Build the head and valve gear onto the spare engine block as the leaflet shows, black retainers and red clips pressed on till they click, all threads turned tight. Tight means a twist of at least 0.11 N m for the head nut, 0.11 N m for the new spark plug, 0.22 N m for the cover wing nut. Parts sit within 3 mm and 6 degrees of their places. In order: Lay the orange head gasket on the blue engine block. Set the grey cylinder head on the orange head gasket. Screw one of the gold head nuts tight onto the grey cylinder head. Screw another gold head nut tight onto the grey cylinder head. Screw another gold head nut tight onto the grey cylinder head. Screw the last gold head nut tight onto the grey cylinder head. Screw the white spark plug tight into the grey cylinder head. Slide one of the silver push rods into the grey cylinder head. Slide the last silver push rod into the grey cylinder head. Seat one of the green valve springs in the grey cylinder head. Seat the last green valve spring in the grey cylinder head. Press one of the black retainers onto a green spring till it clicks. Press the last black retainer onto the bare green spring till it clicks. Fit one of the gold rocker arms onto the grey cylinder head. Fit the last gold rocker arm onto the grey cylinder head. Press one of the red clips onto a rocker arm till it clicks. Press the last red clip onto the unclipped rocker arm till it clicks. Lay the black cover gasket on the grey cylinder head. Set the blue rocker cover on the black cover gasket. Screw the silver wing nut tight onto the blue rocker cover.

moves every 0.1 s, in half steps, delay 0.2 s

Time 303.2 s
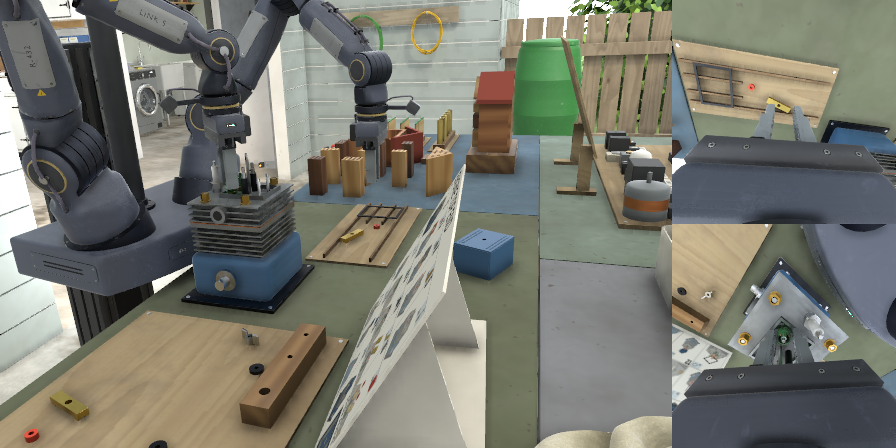C520 R448567489500600500457500590025e388471455 L515581538500600500474500403026e472480588

R517474417500526500500
R523504397500532500500
R523526392500532500503
R522542395500530500500
R521550398500530500504e529518467
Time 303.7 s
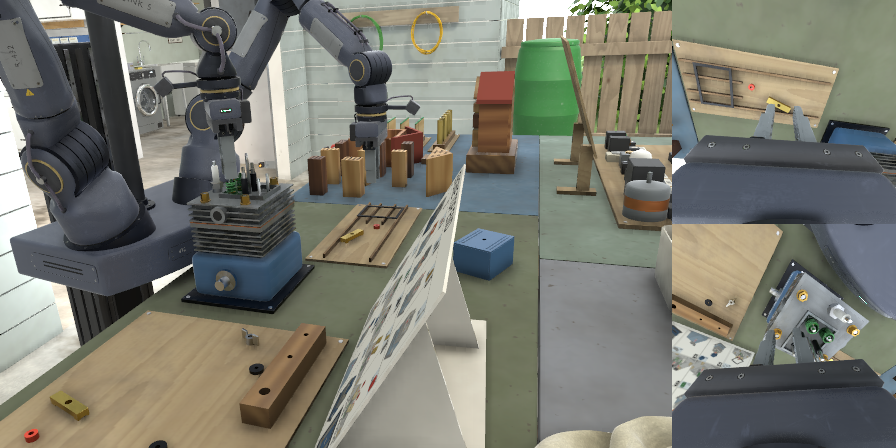C520 R452561472500600500475500597025e383471453 L515581538500600500474500403026e472480588

R522556400499532498500
R521558402497532499500
R520562405497532499500
R520566409500530500500
R518572410500530500503
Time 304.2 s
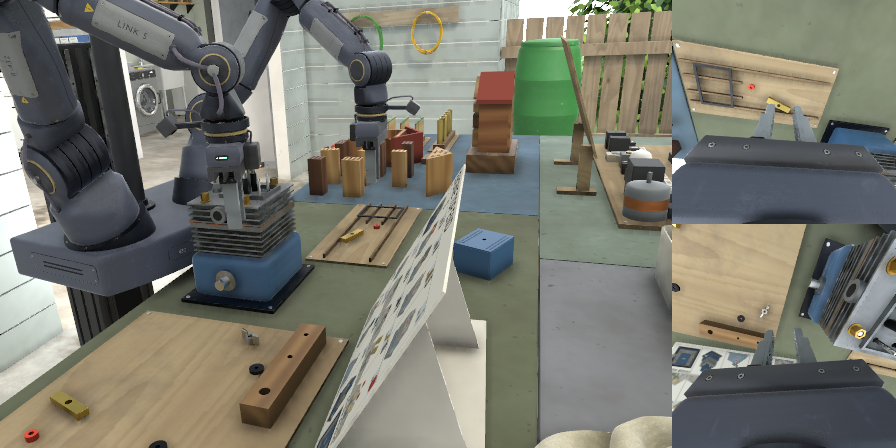C520 R459575446500600500503500600029e392477444 L515581538500600500474500403026e472480588

R519576416497530499500
R517584422497532499500
R515586433499530498500
R511578453499526498500
R506560475499518498500
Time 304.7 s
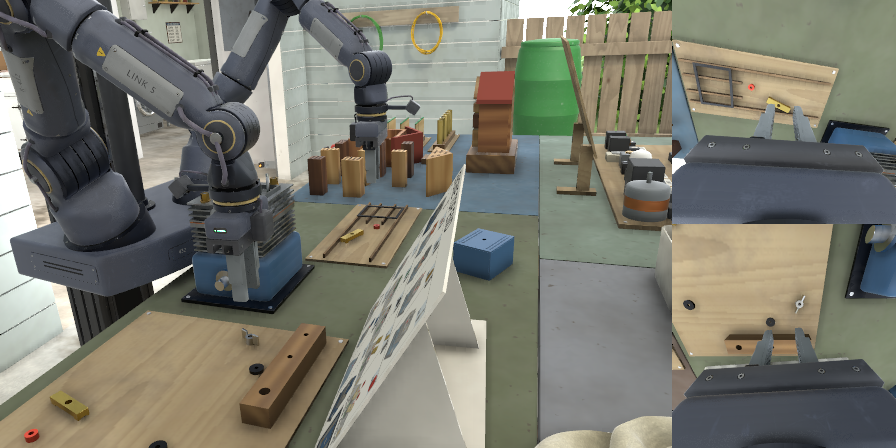C520 R464595424499600500531500595032e405488434 L515581538500600500474500403026e472480588

R502536490499510498500
R499516498
R499504503
R499502503
hold
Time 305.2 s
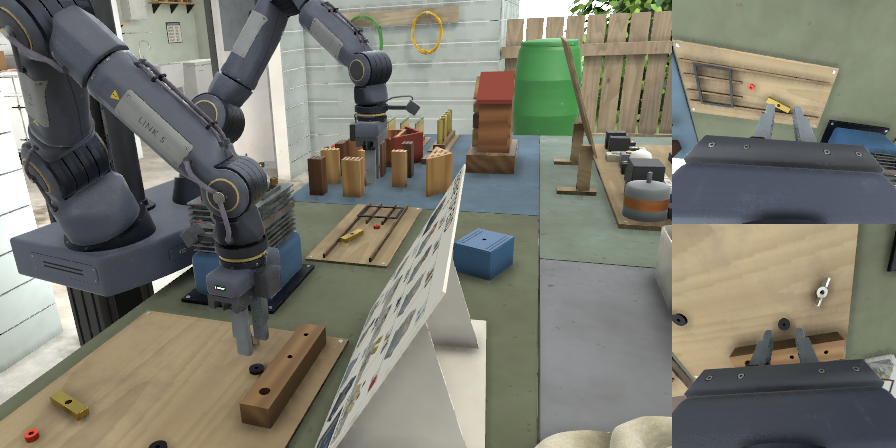C520 R465606418500600500541499591032e410493431 L515581538500600500474500403026e471480588

hold
hold
R498518501
R500538500
R500544500
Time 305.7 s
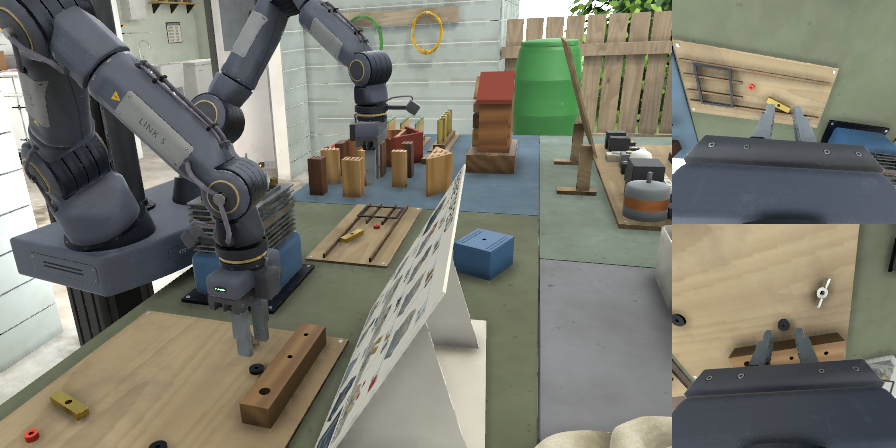C520 R465608418501600500541500591032e411494430 L515581538500600500474500403026e472480588

R501536502
R498524501
R498510501
R498502501498500501500
hold
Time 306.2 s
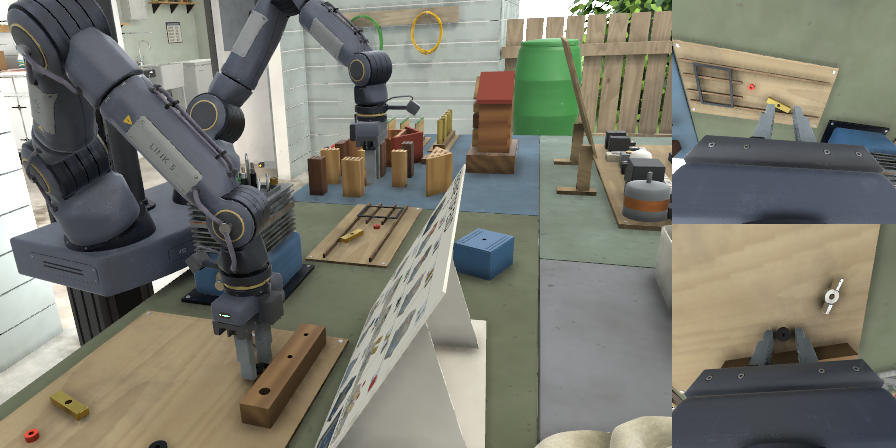C520 R465616418500600500541499591032e415498428 L515581538500600500474500403026e471480588

R498498501500500500468
R498498501
hold
hold
hold
